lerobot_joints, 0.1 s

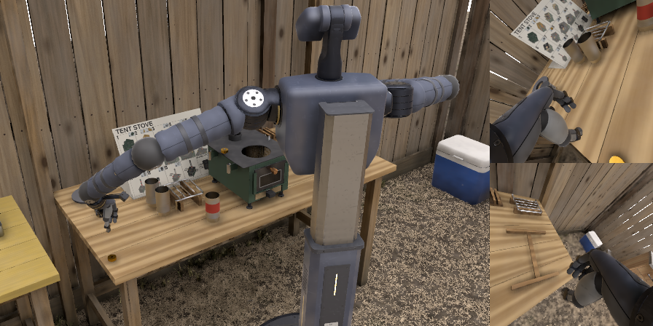R joints 79 59 -95 107 42 -73 89, 563 -321 979, 1 1 -100, 86 -50 0, 28, tips 15 25 124, 21 68 125, 4 69 125, -13 69 122, -28 71 109. L joints -54 68 18 58 150 -43 -96, 229 697 808, 1 0 -100, -98 19 -1, 40, tips 15 -19 125, 24 -74 125, 6 -74 125, -10 -40 66, -21 -39 59. Torso joints 779. Base. Camera -1336 480 1836, 88 -15 -46, -16 -99 1
{"right_j1.pos": 79.2, "right_j2.pos": 59.3, "right_j3.pos": -95.4, "right_j4.pos": 107.1, "right_j5.pos": 42.0, "right_j6.pos": -73.2, "right_j7.pos": 89.4, "right_grip.pos": 29, "right_thumb_x.pos": 14.7, "right_thumb_y.pos": 25.4, "right_thumb_z.pos": 124.1, "right_index_x.pos": 20.8, "right_index_y.pos": 68.5, "right_index_z.pos": 125.0, "right_middle_x.pos": 4.2, "right_middle_y.pos": 68.5, "right_middle_z.pos": 125.0, "right_ring_x.pos": -12.7, "right_ring_y.pos": 68.9, "right_ring_z.pos": 121.9, "right_little_x.pos": -27.6, "right_little_y.pos": 71.0, "right_little_z.pos": 109.3, "left_j1.pos": -53.8, "left_j2.pos": 67.5, "left_j3.pos": 18.4, "left_j4.pos": 58.0, "left_j5.pos": 149.6, "left_j6.pos": -42.7, "left_j7.pos": -96.0, "left_grip.pos": 41, "left_thumb_x.pos": 14.9, "left_thumb_y.pos": -19.5, "left_thumb_z.pos": 124.5, "left_index_x.pos": 23.8, "left_index_y.pos": -74.4, "left_index_z.pos": 125.5, "left_middle_x.pos": 6.5, "left_middle_y.pos": -73.9, "left_middle_z.pos": 125.3, "left_ring_x.pos": -9.5, "left_ring_y.pos": -40.0, "left_ring_z.pos": 66.0, "left_little_x.pos": -21.4, "left_little_y.pos": -39.4, "left_little_z.pos": 59.2, "t1.pos": 779.1, "forward.pos": 0.0, "left.pos": 0.0, "turn_left.pos": 0.0}

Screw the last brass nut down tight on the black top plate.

{"right_j1.pos": 79.3, "right_j2.pos": 59.3, "right_j3.pos": -95.3, "right_j4.pos": 107.2, "right_j5.pos": 42.1, "right_j6.pos": -73.4, "right_j7.pos": 89.3, "right_grip.pos": 29, "right_thumb_x.pos": 14.9, "right_thumb_y.pos": 25.3, "right_thumb_z.pos": 124.1, "right_index_x.pos": 20.8, "right_index_y.pos": 68.5, "right_index_z.pos": 124.9, "right_middle_x.pos": 4.2, "right_middle_y.pos": 68.4, "right_middle_z.pos": 125.7, "right_ring_x.pos": -12.8, "right_ring_y.pos": 69.5, "right_ring_z.pos": 121.4, "right_little_x.pos": -27.6, "right_little_y.pos": 71.1, "right_little_z.pos": 109.6, "left_j1.pos": -54.1, "left_j2.pos": 58.9, "left_j3.pos": 26.0, "left_j4.pos": 57.0, "left_j5.pos": 140.2, "left_j6.pos": -45.3, "left_j7.pos": -94.7, "left_grip.pos": 42, "left_thumb_x.pos": 14.7, "left_thumb_y.pos": -19.6, "left_thumb_z.pos": 124.5, "left_index_x.pos": 23.7, "left_index_y.pos": -74.6, "left_index_z.pos": 125.5, "left_middle_x.pos": 6.5, "left_middle_y.pos": -73.8, "left_middle_z.pos": 125.3, "left_ring_x.pos": -9.6, "left_ring_y.pos": -39.9, "left_ring_z.pos": 66.0, "left_little_x.pos": -20.9, "left_little_y.pos": -39.4, "left_little_z.pos": 58.5, "t1.pos": 778.4, "forward.pos": 0.0, "left.pos": 0.0, "turn_left.pos": 0.0}
